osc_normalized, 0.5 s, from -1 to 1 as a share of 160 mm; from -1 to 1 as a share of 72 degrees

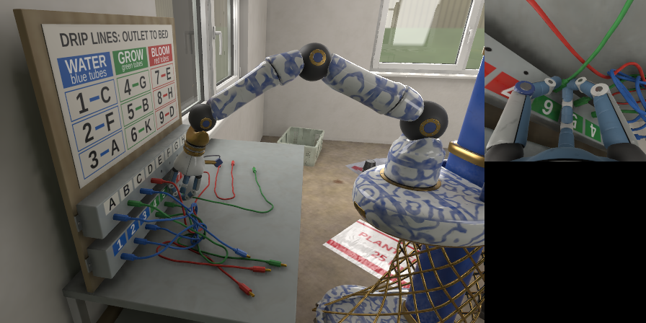R 716 -118 68, 29 -11 -95, 20 98 -6, 6, tips 0 -15 146, 8 7 145, -3 7 143. Base. Camera 682 706 529, -16 -90 -40, -98 18 0

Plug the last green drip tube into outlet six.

[0.048, -0.014, -0.005, -0.043, -0.100, 0.001, 0.83, 0.000, 0.000, 0.000, 0.000, 0.000, 0.000, 0.000, 0.000, 0.000, 0.000, 0.000, 0.000]
